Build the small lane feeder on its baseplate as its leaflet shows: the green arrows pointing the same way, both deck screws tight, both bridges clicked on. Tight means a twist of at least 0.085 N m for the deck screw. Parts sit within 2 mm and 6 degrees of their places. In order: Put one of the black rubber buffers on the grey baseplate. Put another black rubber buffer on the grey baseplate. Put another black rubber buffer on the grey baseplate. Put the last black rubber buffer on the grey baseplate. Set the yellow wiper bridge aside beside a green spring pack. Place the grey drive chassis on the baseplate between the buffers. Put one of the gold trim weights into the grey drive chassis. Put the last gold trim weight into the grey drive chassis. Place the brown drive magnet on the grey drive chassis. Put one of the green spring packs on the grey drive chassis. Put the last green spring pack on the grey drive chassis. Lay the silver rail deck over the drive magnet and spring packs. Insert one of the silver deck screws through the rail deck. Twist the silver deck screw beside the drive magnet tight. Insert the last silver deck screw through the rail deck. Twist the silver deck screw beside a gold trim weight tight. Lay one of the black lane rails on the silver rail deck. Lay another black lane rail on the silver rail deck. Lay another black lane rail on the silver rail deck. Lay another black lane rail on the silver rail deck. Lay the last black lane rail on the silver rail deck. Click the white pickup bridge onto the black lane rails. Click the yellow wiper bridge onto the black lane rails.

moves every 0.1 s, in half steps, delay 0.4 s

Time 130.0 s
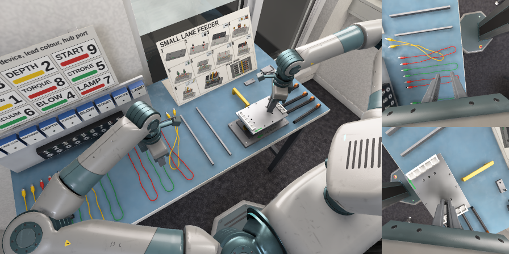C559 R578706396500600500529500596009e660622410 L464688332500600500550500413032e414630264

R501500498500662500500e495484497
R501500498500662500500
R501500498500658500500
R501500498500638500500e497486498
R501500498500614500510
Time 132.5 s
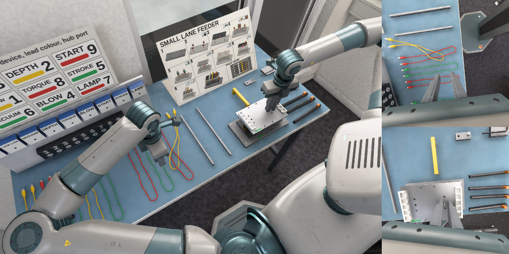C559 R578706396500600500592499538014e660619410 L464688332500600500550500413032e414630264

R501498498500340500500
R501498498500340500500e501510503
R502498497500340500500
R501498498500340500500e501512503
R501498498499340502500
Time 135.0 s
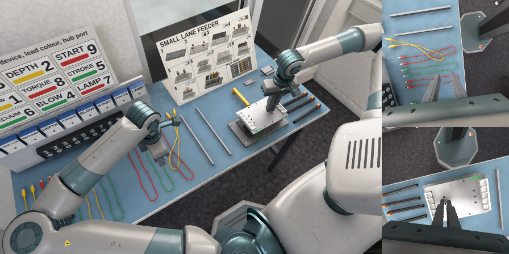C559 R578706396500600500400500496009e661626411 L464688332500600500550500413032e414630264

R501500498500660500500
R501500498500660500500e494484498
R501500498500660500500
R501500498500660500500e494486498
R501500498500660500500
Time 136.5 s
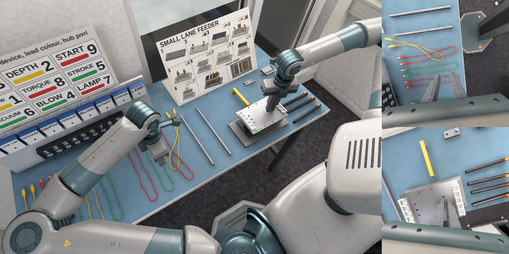C559 R578706396500600500600500499009e660619410 L464688332500600500550500413032e414630264

R501500498500556500506
R501500498500528500500
hold
hold
hold
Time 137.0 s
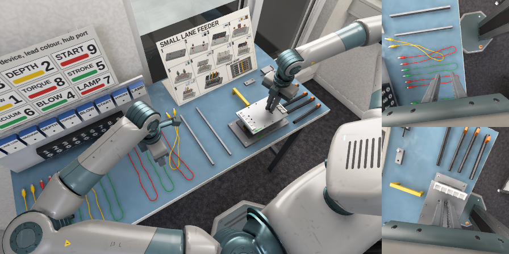C559 R578706396500600500563500422019e660616409 L464688332500600500550500413032e414630264

hold
R504498498500474500500e496498500
R504498498500444500500
R502498497500404500500
R501498498500374500500e500510504
R501498498500354500500
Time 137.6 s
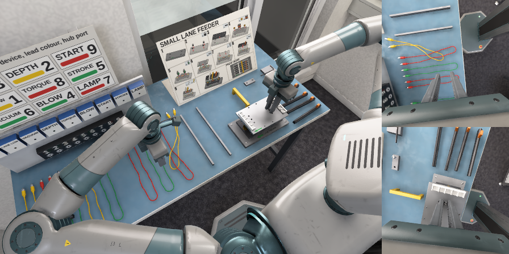C559 R578706396500600500557500418015e659616409 L464688332500600500550500413032e414630264

R500498500500346500500
R501498498500342500500e500514504
R501498498500340500500
R501498498500338500500e502514504
R501498498500338500500
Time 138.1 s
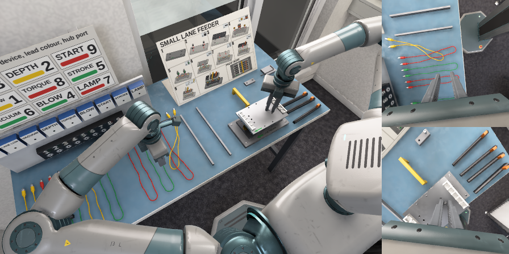C559 R578706396500600500597500475015e660617409 L464688332500600500550500413032e414630264

R501500498500340500500e502514504
R501500498499340502500
R501498498499340502500e502510501
R501498498499338502500
R501498498500338500500
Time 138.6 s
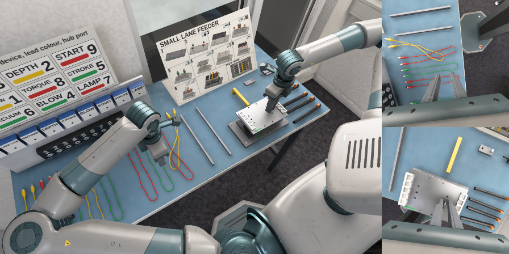C559 R578706396500600500568500573015e660620410 L464688332500600500550500413032e414630264

R501500498500340500500e498510503
R501498498500340500500
R501498498500340500500
R501498498500340500500e502512504
R501500498500340500500
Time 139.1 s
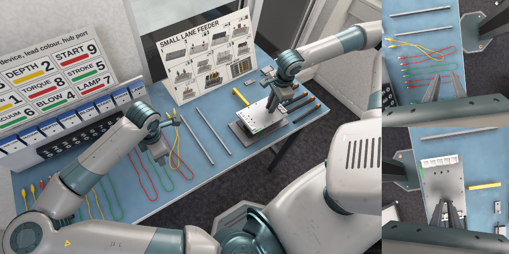C559 R578706396500600500467500594015e661623410 L464688332500600500550500413032e414630264

R501498498500338500500e501508503
R501498498500342500500
R501498498500360500500 L501498498
R501498498500386500485e501508503
R501500498500426500500
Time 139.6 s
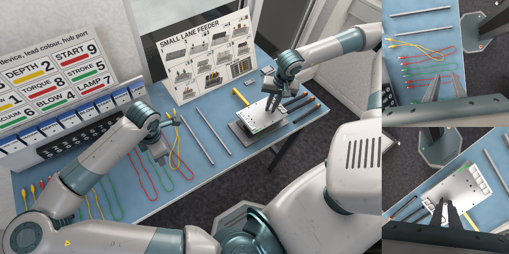C559 R578706396500600500401500516015e661625411 L464688332500600500550500413032e414630264

R501500498500460500500
hold
R501500498500498500500
R501500498500524500500
R501500498500554500500
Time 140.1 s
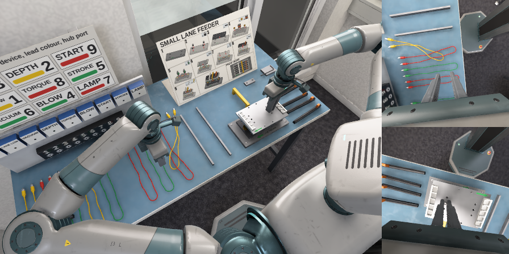C559 R578706396500600500420500440009e661627411 L464688332500600500550500413032e414630264

R501500498500594500500e500494500
R501500498500624500500
R501500498500644500500e498488499
R501500498500650500500
R501500498500654500500e494488498
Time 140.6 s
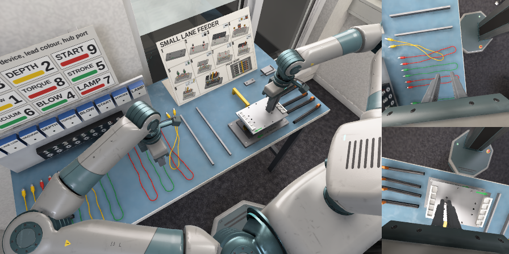C559 R578706396500600500413500450009e661627411 L464688332500600500550500413032e414630264

R501500498500658500500
R501500498500660500500e498490499
R503500499500660500500
R503500499500660500500e497486498
R503500499500660500500
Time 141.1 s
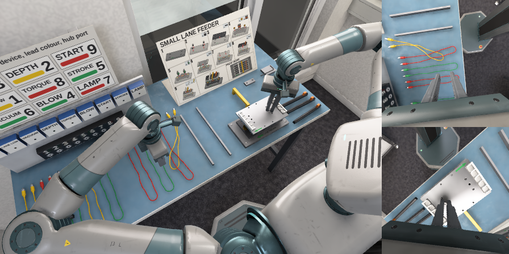C559 R578706396500600500409500542009e661625411 L464688332500600500550500413032e414630264

R504500498500662500500
R504500498500662500500e492486497
R504500498500662500500
R502500497500660500500
R502500497498660499500e491486499
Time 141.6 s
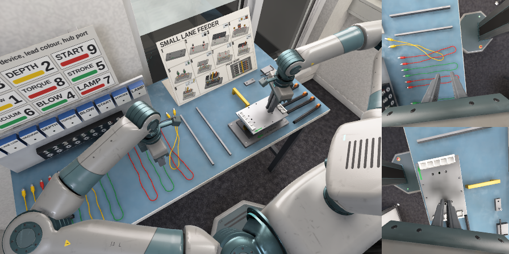C559 R578706396499600500494500600009e661623410 L464688332500600500550500413032e414630264

R502500497498660499500
R502500497498660499500
R502500497500660500500e489486498
R502500497500660500500
R502500497500658500500e492482497
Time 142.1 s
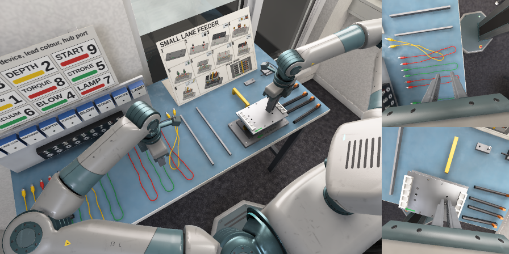C559 R578706396500600500585500552009e661620410 L464688332500600500550500413032e414630264

R502500497498642499500
R502500497498618499510
R501500498498580499506
R501500498500544500500
hold
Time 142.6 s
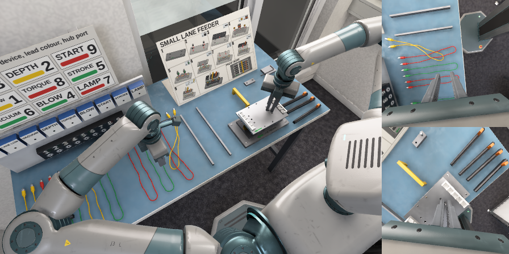C559 R578706396500600500587500450009e660618409 L464688332500600500550500413032e414630264

hold
hold
hold
hold
R501498498500474500500
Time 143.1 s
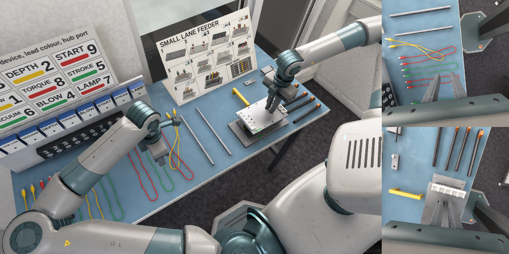C559 R578706396500600500557500418015e659616409 L464688332500600500550500413032e414630264

R501498498500444500500e497502501
R501498498500406500500
R501498498500374500500
R501498498500354500500e500512504
R501498498500344500500
R501498498500342500500e500510504
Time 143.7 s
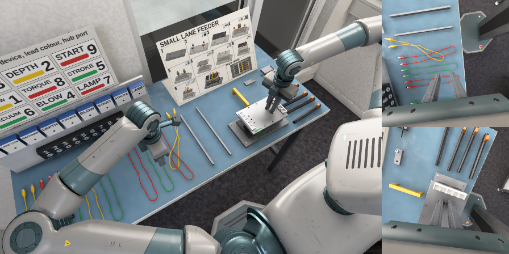C559 R578706396500600500569500428015e660617409 L464688332500600500550500413032e414630264

R501498498499340502500
R501498498499340502500e501514503
R501500498499340502500
R501500498500340500500e500512504
R501500498500340500500
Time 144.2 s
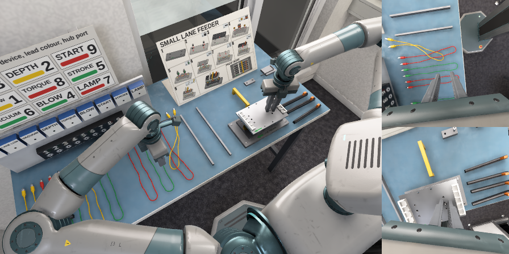C559 R578706396500600500598500517015e660619410 L464688332500600500550500413032e414630264

R501498498502338501500e501512503
R501498498499338502500
R501498498499338502500e503512502
R501500498500340500500
R501498498500340500500
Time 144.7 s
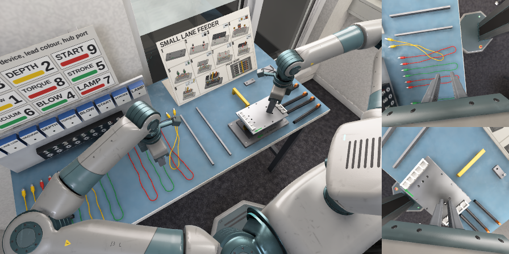C559 R578706396500600500532500595015e660621410 L464688332500600500550500413032e414630264

R501498498500340500500e498512503
R501498498500340500500
R501498498500340500500e501508503
R501498498500338500500
R501498498500342500500e498508503
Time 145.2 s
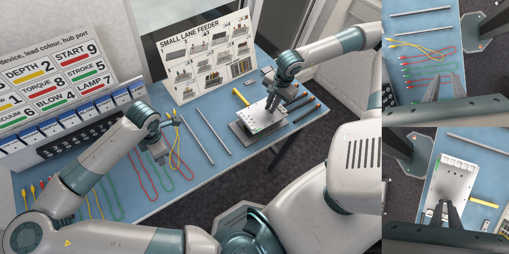C559 R578706396500600500431500572015e661624411 L464688332500600500550500413032e414630264

R501500498500360500500
R501500498500386500485
R501500498500426500500
R501498498500460500500
hold
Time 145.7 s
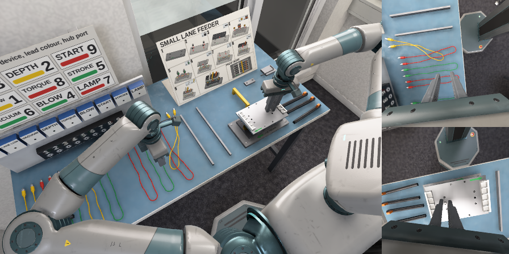C559 R578706396500600500403500474015e661626411 L464688332500600500550500413032e414630264

R501498498500498500500
R501498498500524500500
R501498498500554500500e498492499
R501498498500594500500
R501498498500626500500
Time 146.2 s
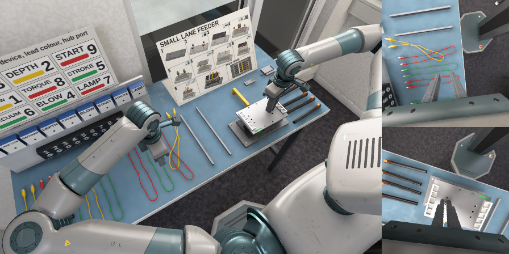C559 R578706396500600500422500437009e661628411 L464688332500600500550500413032e414630264

R501498498500646500500e494488498
R501498498500654500500
R501498498500658500500
R501498498500660500500e494490498
R501498498500662500500
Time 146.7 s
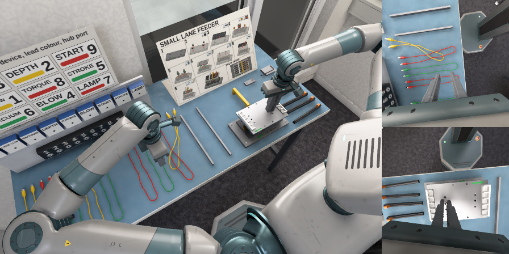C559 R578706396500600500402500483009e661627411 L464688332500600500550500413032e414630264

R501498498500662500500e492484497
R501500498500660500500
R501500498500660500500e492484497
R501498498500660500500
R501498498500660500500
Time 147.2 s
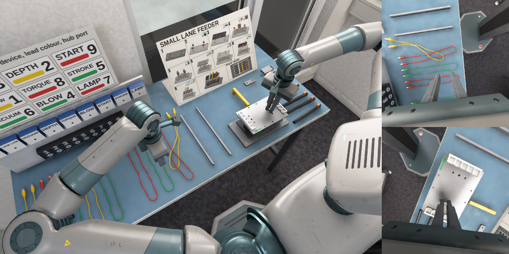C559 R578706396500600500437500578009e661625411 L464688332500600500550500413032e414630264

R501500498500662500500e494488498
R501500498501662498500
R501498498501662498500
R501498498500660500500e492486497
R501498498500660500500
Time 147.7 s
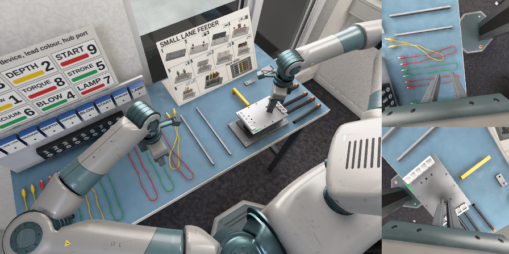C559 R578706396500600500539500592009e661622410 L464688332500600500550500413032e414630264

R501498498500660500500
R501498498500660500500e492484497
R501498498500658500500
R501498498500640500500
R501498498500614500510
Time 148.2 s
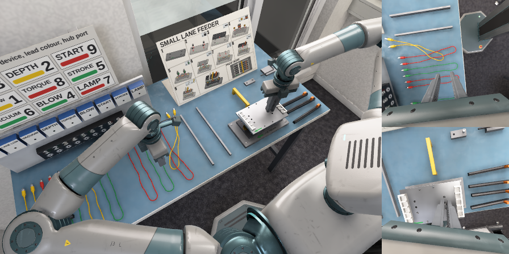C559 R578706396500600500600500509009e660619410 L464688332500600500550500413032e414630264

R501498498500574500506e494490498
R501498498500540500500
hold
hold
hold
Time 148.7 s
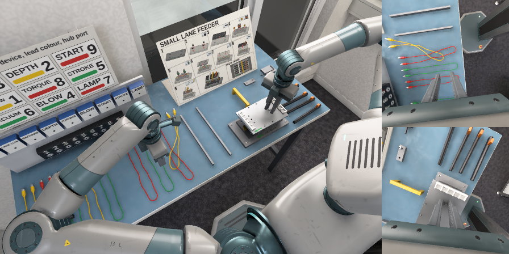C559 R578706396500600500566500425019e660617409 L464688332500600500550500413032e414630264

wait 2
R504500498501474498500
R504500498501444498500
R504500498500404500500
R501500498500374500500e502512504
R501498498500356500500
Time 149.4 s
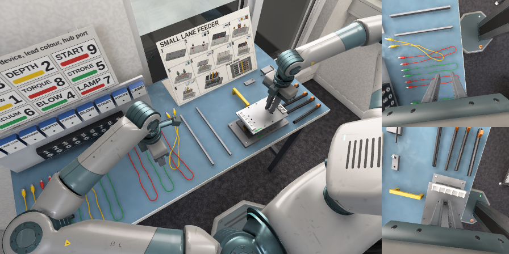C559 R578706396500600500557500418015e659616409 L464688332500600500550500413032e414630264

R501498498500346500500
R501498498500342500500e500514504
R501498498500340500500
R500498500500340500500e498510503
R501500498500338500500
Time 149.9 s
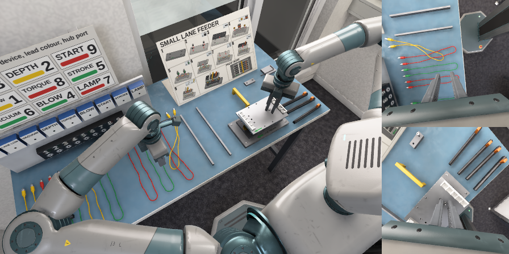C559 R578706396500600500594500465015e660618409 L464688332500600500550500413032e414630264

R501500498500338500500e501512503
R501498498500338500500
R501498498500340500500
R501498498499340502500e499514502
R501498498499340502500
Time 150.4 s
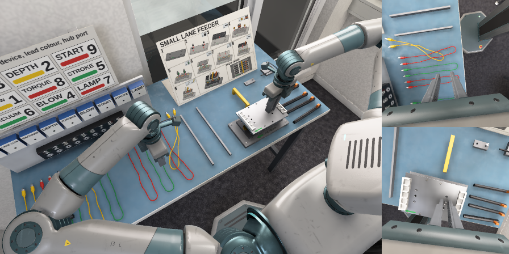C559 R578706396500600500576500565015e660620410 L464688332500600500550500413032e414630264

R501500498500340500500
R501498498500340500500e498512503
R501498498500340500500
R502498497500338500500e499508502
R502500497500338500500
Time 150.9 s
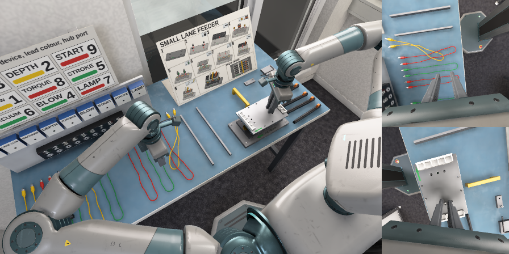C559 R578706396500600500478500598015e661623410 L464688332500600500550500413032e414630264

R501498498500338500500
R501498498500344500500e498510503
R501498498500362500500
R501500498500386500485
R501500498500424500500
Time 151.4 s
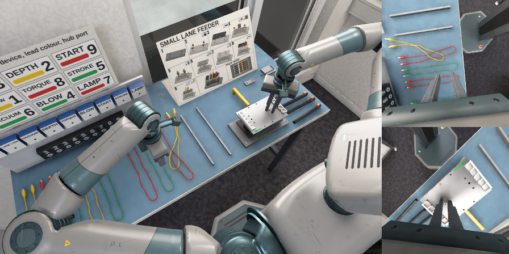C559 R578706396499600500404500527015e661625411 L464688332500600500550500413032e414630264

hold
hold
R501500498500498500500
R501500498500524500500
R501500498500554500500e496492500
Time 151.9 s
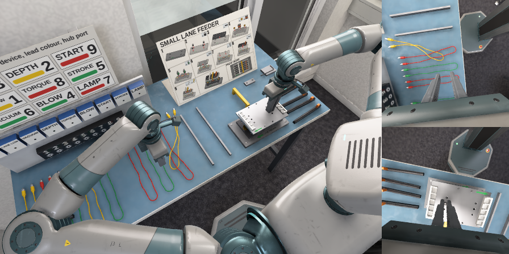C559 R578706396500600500418500443009e662628411 L464688332500600500550500413032e414630264

R501500498500594500500
R501500498500624500500
R501500498500644500500e494490498
R501500498500652500500
R501498498500656500500e494488498
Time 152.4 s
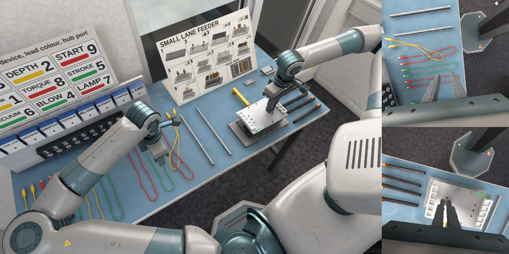C559 R578706396500600500416500445008e661628411 L464688332500600500550500413032e414630264

R503498499500658500500
R503498499500658500500e497488498
R503498499500658500500
R503498499500658500500e492484497
R503498499501658498500
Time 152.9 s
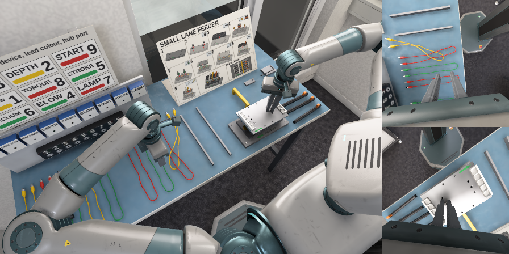C559 R578706396500600500406500533008e661625411 L464688332500600500550500413032e414630264

R503498499501658498500
R504498498500658500500e492486497
R504498498500658500500
R504498498500656500500
R504498498500642500500e494490498
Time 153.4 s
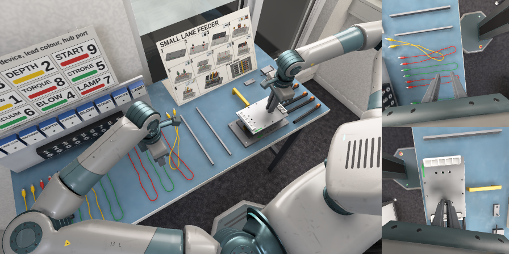C559 R578706396499600500483500599008e661623410 L464688332500600500550500413032e414630264

R502498497500624500500
R501498498501610498500
R501498498501602498500e490488501
R500498500500600500500
R503498499500598500500
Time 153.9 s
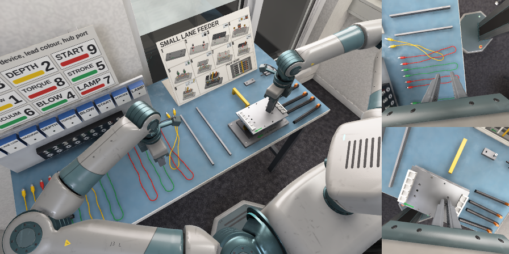C559 R578706396500600500576500565009e661621410 L464688332500600500550500413032e414630264

R503498499500598500500e497490498
R503498499500598500500
R501498498500598500500
R502498497500598500500e494488498
R502498497500598500500
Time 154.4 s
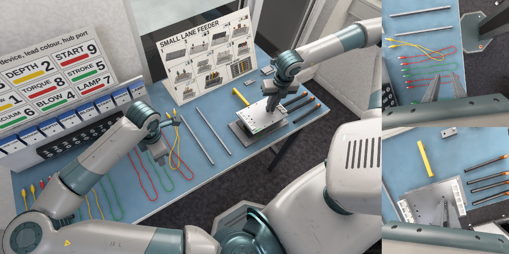C559 R578706396500600500600500499009e660619410 L464688332500600500550500413032e414630264

R502498497500594500500
R502498497500570500500
hold
hold
hold
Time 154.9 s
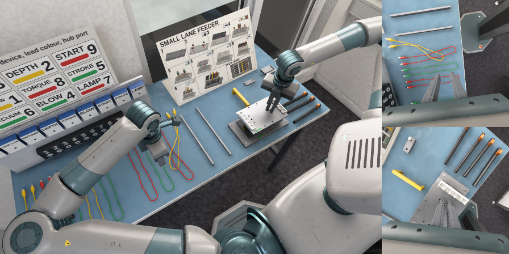C559 R578706396500600500579500438009e660617409 L464688332500600500550500413032e414630264

hold
hold
R503498499498500499510
R503498499498500499506
hold
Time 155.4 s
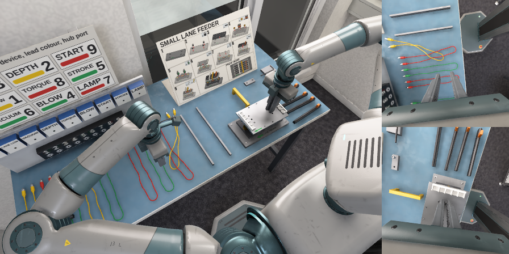C559 R578706396500600500557500418009e660617409 L464688332500600500550500413032e414630264

hold
hold
hold
R501480498
R501458498
R500428504502496501500e508464484
